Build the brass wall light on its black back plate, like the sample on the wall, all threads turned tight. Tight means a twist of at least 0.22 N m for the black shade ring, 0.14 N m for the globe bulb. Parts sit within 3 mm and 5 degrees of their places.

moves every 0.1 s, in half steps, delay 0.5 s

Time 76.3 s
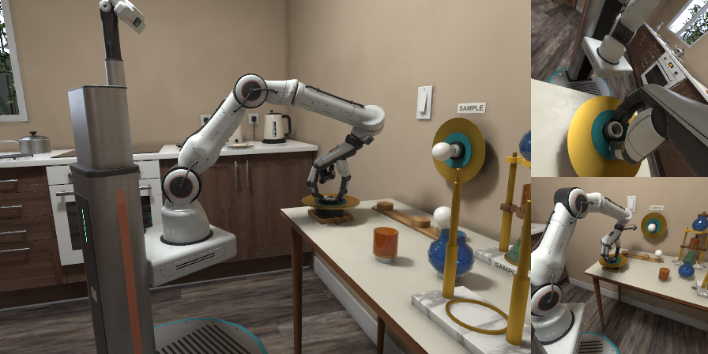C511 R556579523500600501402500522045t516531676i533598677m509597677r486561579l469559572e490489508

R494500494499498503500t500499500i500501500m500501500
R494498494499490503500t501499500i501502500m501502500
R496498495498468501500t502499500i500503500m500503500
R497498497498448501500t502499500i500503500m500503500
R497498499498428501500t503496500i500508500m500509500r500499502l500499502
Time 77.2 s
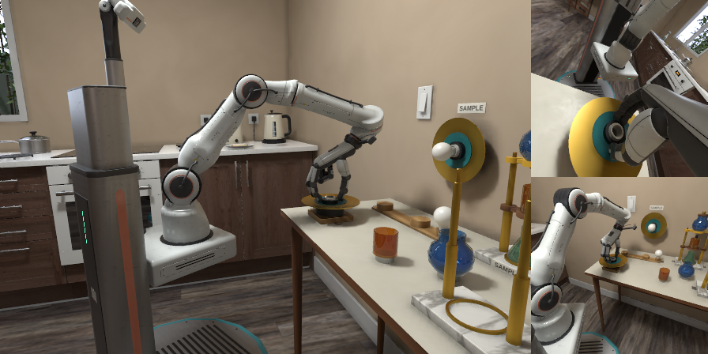C511 R556579522499600501400499498053t516526676i533600677m509600677r486561579l469559572e490489511

R499502496497410499500t501500500i502510500r500500503l501498504
R499504496497410499500i502508500m500502500
R501502496499412498500i502501500m500502500r500500503l500500503
R497500499500424500500t498499500i500496500m500502500r500500504
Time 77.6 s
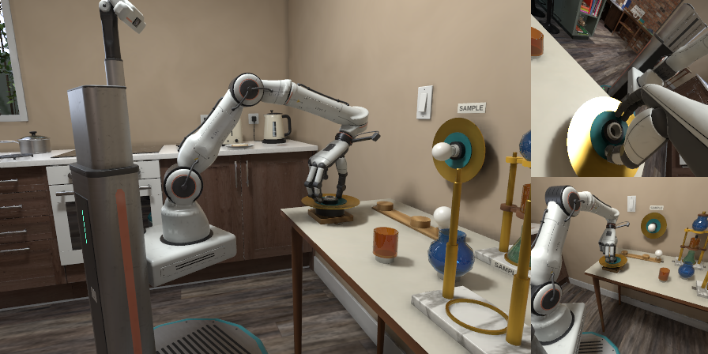C511 R555578523499600500422499437073t522518676i532613677m509611678r486557587l469557579e484486517

R498498501499440498500t497500500i499494500r500500504
R500490500499466496500i499494500m500501500
R502478499498488494500t498498500i500497500m500501500
R511464496498492488500i500498500
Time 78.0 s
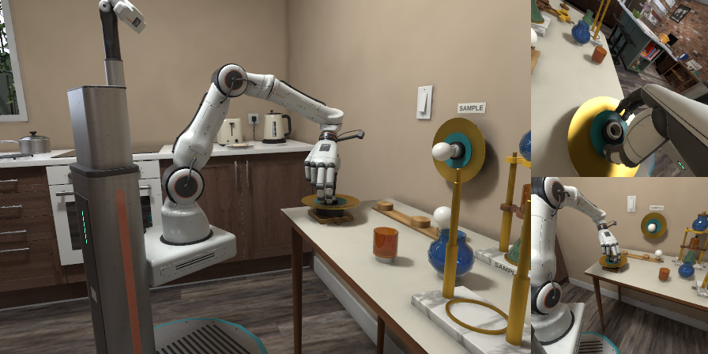C511 R556578522499600499478499402075t524520676i535622678m509612677r486557590l470555583e469478517

R519454494497492480500
R526448489497488473500
R531450485498484469500
R536450482495482466500
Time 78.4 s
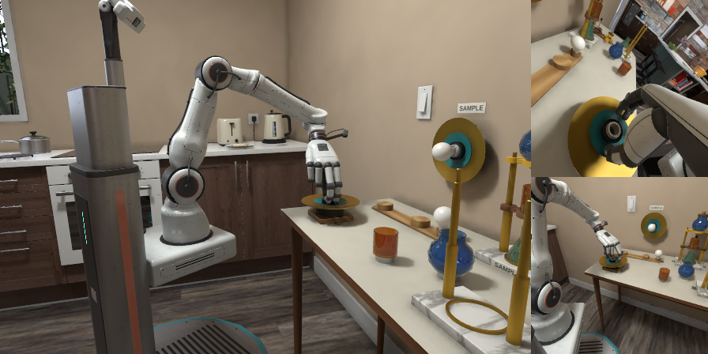C511 R556576522501600499507498400073t521520676i534615678m509614677r486557594l470555584e461474514

R537450479492482465500
R542450475492482465500
R547450470491482467500
R550452466489480468500
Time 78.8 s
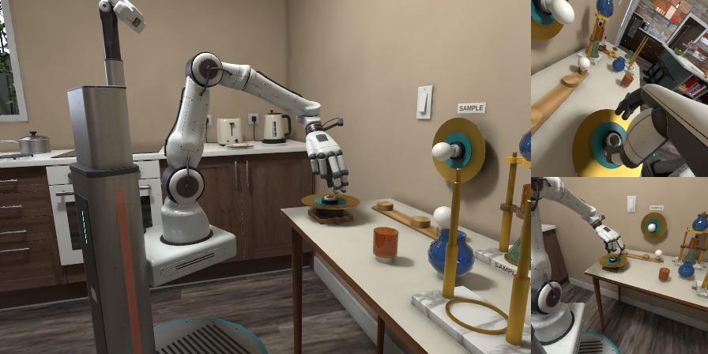C511 R563565520519598498516495401074t521519676i534615678m509614677r486557594l470555584e452471510

R559452461487480468500
R567452454485478473500
R573454448484478478500
R579458440482478483500
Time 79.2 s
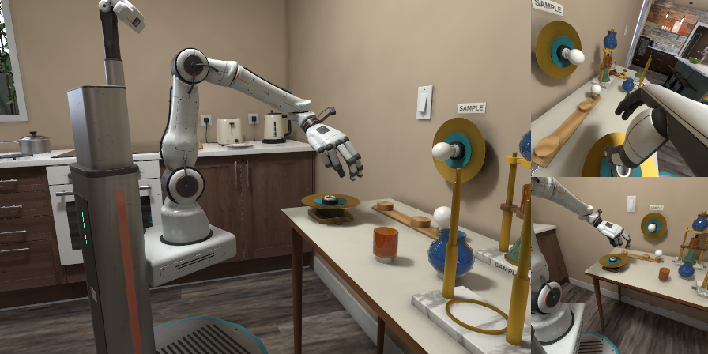C511 R573554515542590497527484405074t521519676i534615678m509614677r486557594l470555584e444470505

R583464434482478489500
R585474432483478499500
R588484428482476508500
R580498431484478516500
